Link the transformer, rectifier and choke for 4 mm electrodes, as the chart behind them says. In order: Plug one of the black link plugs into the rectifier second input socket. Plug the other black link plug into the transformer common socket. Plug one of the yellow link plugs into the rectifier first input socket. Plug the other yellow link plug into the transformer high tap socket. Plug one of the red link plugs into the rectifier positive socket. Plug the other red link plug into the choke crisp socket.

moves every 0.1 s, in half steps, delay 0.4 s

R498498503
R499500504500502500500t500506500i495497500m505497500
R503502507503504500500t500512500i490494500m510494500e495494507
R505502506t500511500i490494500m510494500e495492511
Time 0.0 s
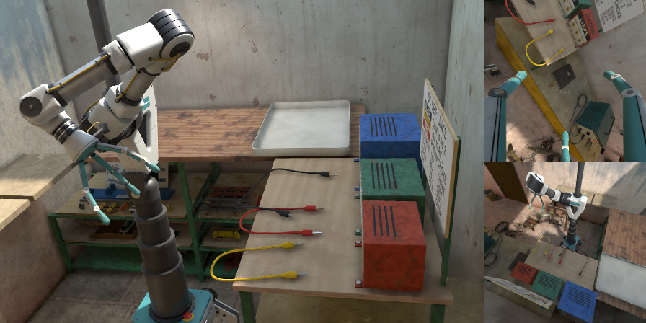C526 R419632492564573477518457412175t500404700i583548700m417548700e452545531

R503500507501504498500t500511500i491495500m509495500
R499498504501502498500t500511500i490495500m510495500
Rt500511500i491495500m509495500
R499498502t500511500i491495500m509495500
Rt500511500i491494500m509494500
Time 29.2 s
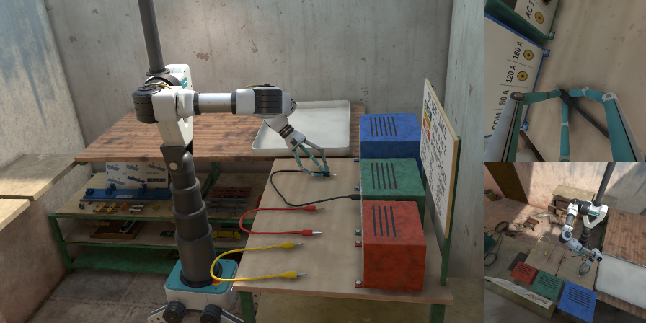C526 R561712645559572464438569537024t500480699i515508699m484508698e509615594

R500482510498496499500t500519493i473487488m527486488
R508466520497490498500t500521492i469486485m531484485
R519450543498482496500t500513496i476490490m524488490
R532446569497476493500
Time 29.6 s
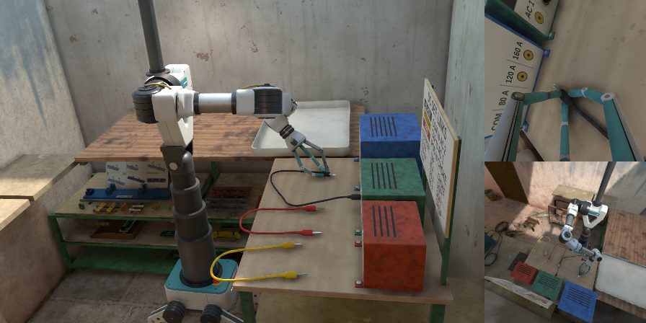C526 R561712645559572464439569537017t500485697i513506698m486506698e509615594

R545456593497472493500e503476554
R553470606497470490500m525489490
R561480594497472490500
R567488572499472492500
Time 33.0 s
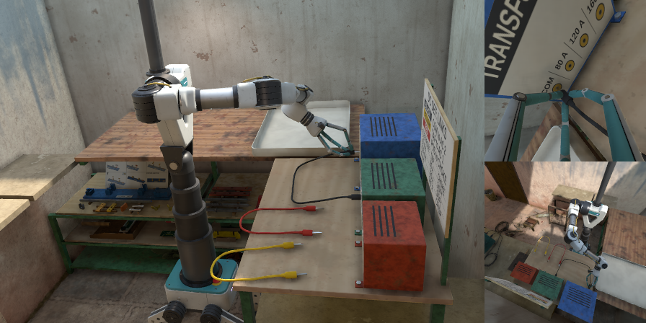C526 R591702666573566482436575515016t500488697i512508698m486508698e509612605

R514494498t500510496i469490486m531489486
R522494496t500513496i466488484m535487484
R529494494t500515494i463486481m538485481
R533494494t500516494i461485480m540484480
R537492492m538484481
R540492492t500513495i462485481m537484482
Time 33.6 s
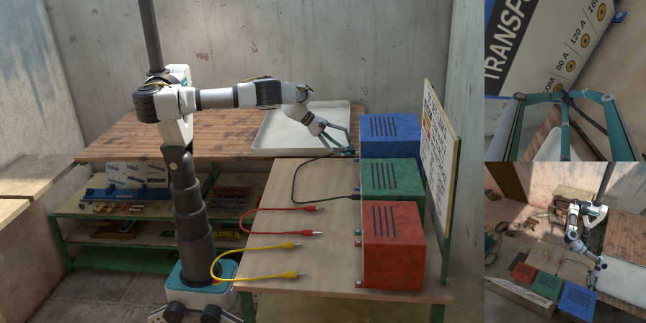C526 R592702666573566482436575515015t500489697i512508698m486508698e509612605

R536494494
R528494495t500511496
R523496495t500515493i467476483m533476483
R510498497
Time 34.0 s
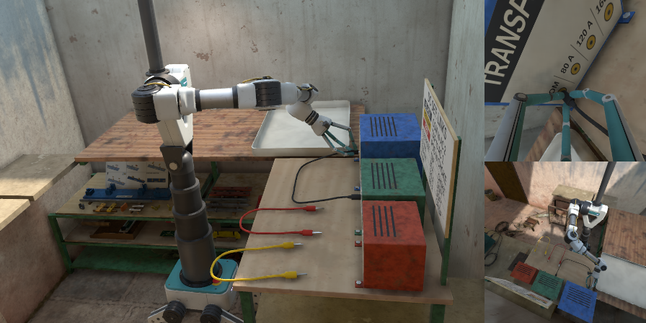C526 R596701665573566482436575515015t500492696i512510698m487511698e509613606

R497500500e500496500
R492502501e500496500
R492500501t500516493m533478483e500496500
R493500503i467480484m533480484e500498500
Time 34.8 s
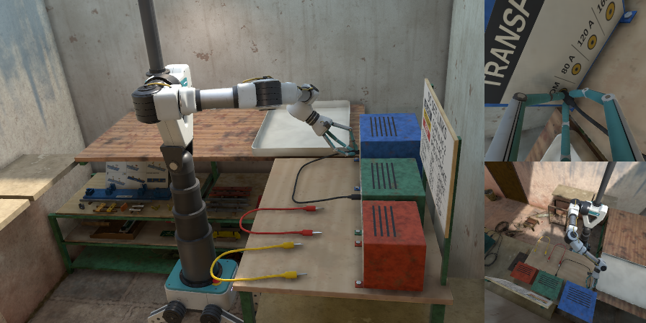C526 R596702665573566482436575515014t500492695i513508698m487509698e509613606

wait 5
Rt500506498i488494496m512494496
Rt500501500i500500501m500500501
R489488502t500499500i501500500m499500500
R475472504t500499500i501501500m499501500
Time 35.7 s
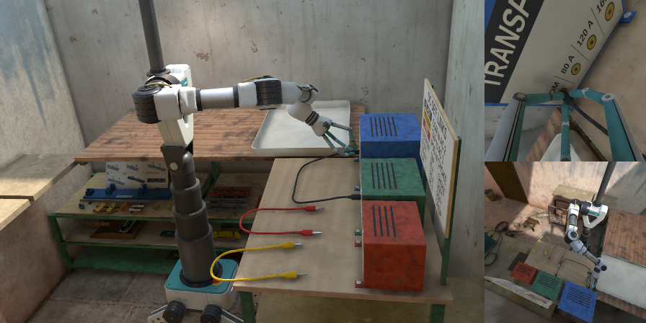C526 R596702665573565482436576515014t500491695i513508698m486509698e509612606

R456458493502498501500t500498500i501501499m499501499
R434448468500496503500t500497500i502501499m499501499
R423454436500494503500t500492502i505503500m496502500
R419472406t500490503i505503501m496502501
R422488386500496503500t500491503i504502501m496501501e481458381
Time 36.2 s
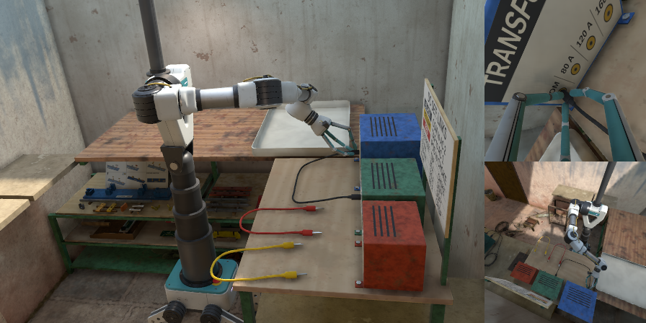C526 R594700665573566482436576515018t500490696i515509699m484510699e509611605

R424496375499496504500t500494502e473464378
R425500374499494504500e464468374
R425500374i501500500m499501500e457472377
R425502374499496504500e449476375
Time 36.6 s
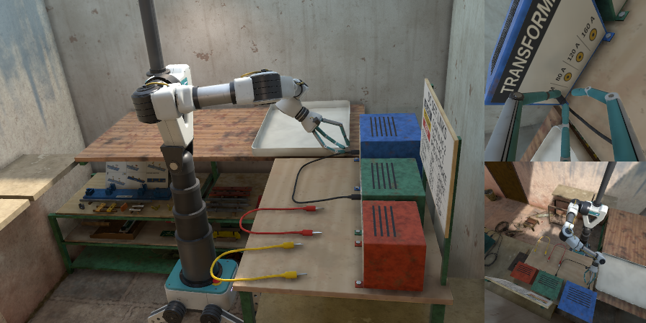C526 R583693658573566484435575514030t500481698i519512699m481512699e508603593

R427500375499496504500e441474380
R426502376499496504500e430476374
R427500375499496504500t500499500e420476377
R426500376499496504500e410480378
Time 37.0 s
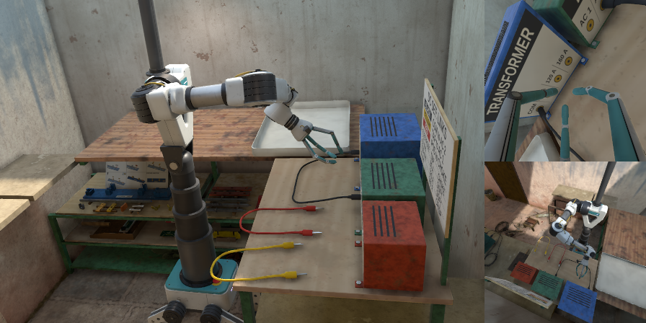C526 R571693637573568487434574512036t500475700i521512699m479512699e503598572

R426500376500494503500e400482382
R424502375500494503500e385484382
R424500375e365504375
R426500376499496504500e340532370
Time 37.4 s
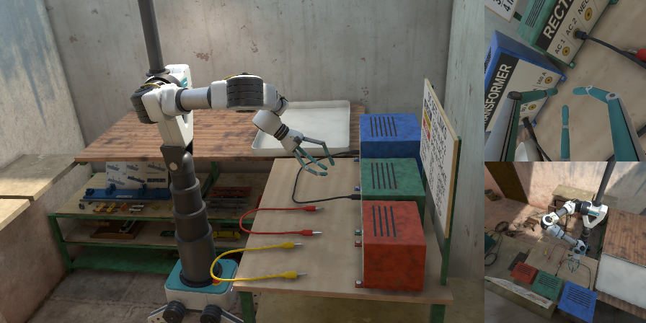C526 R559694616571569489432572510037t500475700i522512699m478513699e492594552

R426500376499496504500e308560366
R427502375499496504500e289570383
R425502374499494502500e271572404
R427502375499494502500e267568431
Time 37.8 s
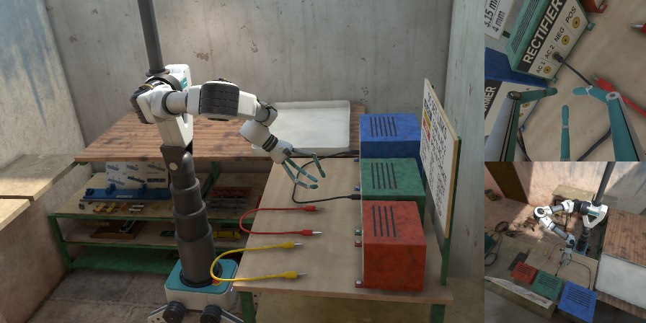C526 R545694593571570492430571508038t500474700i522512699m478513699e467593527

R427500375499494502500e266562457
R427500375500496503500
R427502375500496503500
R430514377500496503500
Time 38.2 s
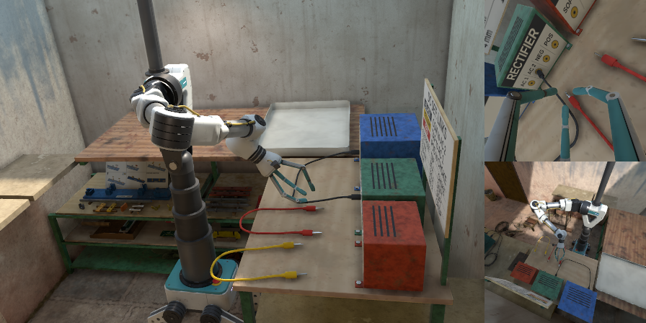C526 R532695573569572494428570506038t500474700i522512699m478513699e432604511

R433530384499494502500
R443540401
R455540422500496500500
R470532449
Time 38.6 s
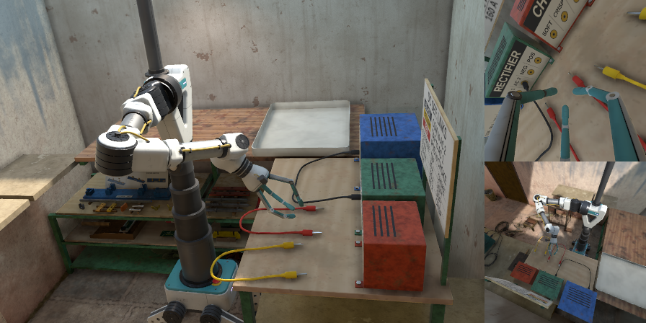C526 R522696554568573495427568504038t500474700i522512699m478513699e405610509

R484520474
hold
hold
hold
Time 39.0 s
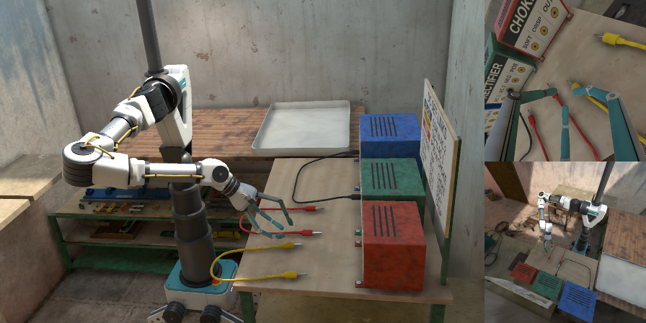C526 R512702537568574497426568503038t500474700i522512699m478513699e384616513

hold
R498498503
hold
hold
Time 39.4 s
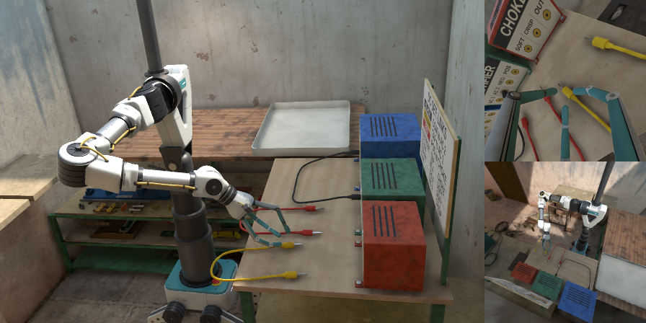C526 R510704534568574498426568502038t500474700i522512699m478513699e381616514

hold
hold
R501498506
hold
hold
R501498506
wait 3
R505508503
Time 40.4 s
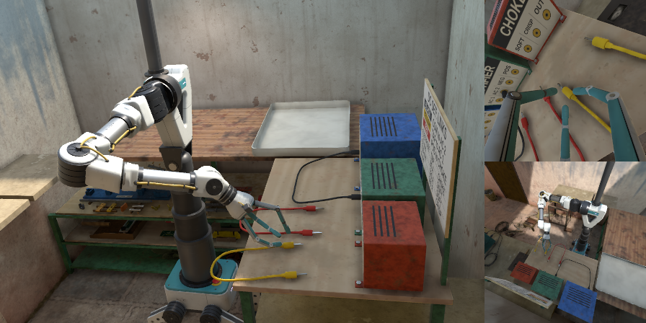C526 R510704534567574498426568502038t500474700i522512699m478513699e382616514

R513520502
R518528503
R518532503t500503500i498499500m502499500
R514530505t500504499i496498499m504497499
R510524503t500511497i487493496m513492496
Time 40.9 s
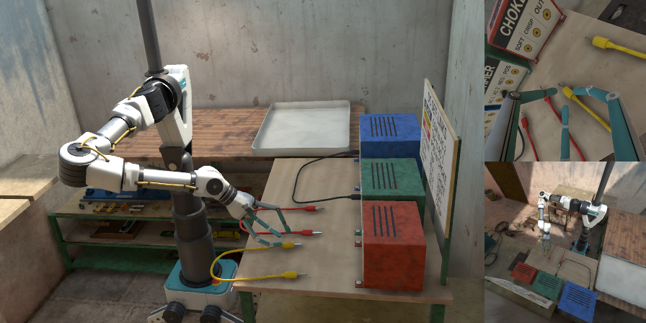C526 R510705534568574498426568502038t500474700i522512699m478513699e383616513

R505516503t500502500i499499500m502499500
R502508504t500497501i504502502m496502502
Ri506504503m494505503
Rt500502500i500501501m500501501
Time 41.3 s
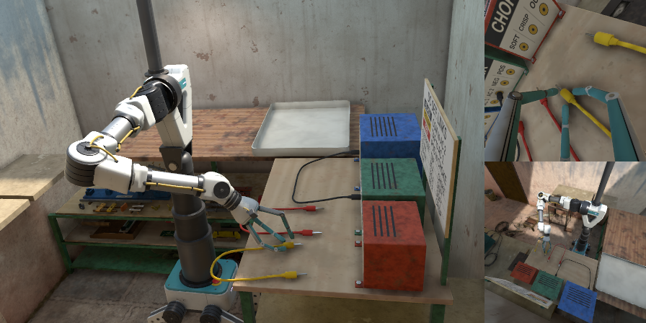C526 R513710534568574498426568502033t500477699i520511699m480512699e388615512

Rt500504500i497499501m503499501
Rt500504501
Rt500504500i496499500m504499500
Rt500504498i494498498m506498498
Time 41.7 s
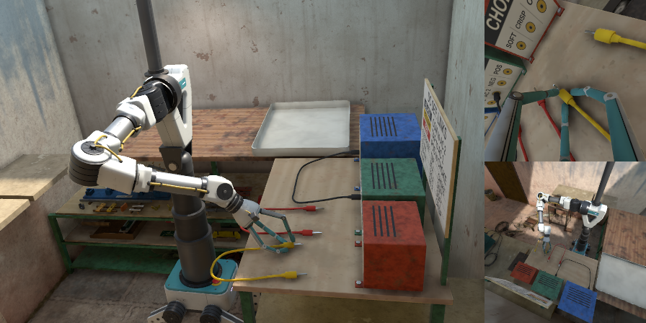C526 R514712534568574498426568502028t500478699i518509699m483509699e391615511

Rt500507497i491496497m509496497
R500496503499500502500t500508498i489495497m510495497
R499480504499502504500t500509498i489494497m511494497
R501458506501504508500t500509498i487494496m512494496
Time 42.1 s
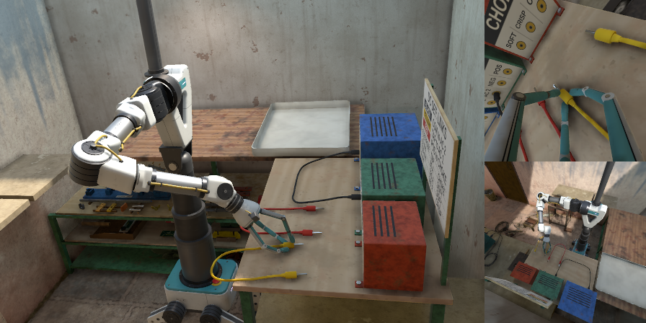C526 R514712534568574498426568502022t500482700i516508699m485508700e391615511

R503422507502506514500t500509497i486492494m514493494
R506390509501508520500t500509497i484491494m515492494
R506366512501510523500t500510496i483491493m517491493
R508356516502512526500t500511496i481491493m518491493
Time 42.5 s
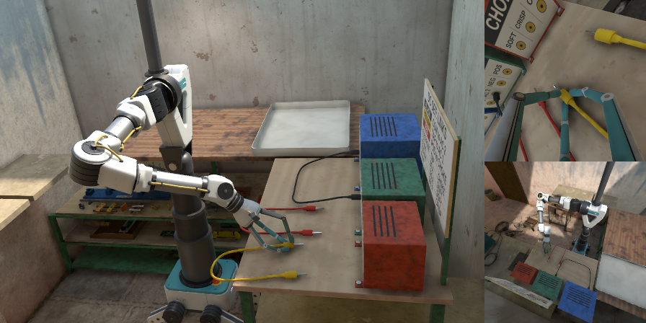C526 R514712534567574497426567502018t500485699i515507699m487507699e391615511

R515356528502514528500t500512496i480490492m519490492
R526366546502514528500t500513496i478489491m521489491
R544408573501512516500t500514495i477488490m522489490
R559456596497508500500t500515495i476487489m523488490e611458495
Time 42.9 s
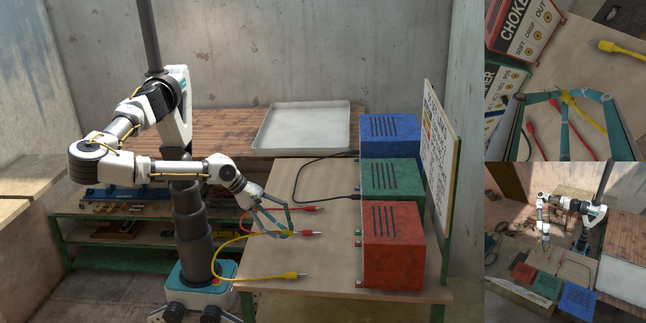C526 R514697534560580495420560506017t500486698i514507699m487507699e390614511

R566500611496506488500t500516495i474486489m525488490
R570524616497504483500i473486488m526487489
R572538620498502482500t500517494i471485487m527486488
R574544621498502482500t500518493i470485486m529486487
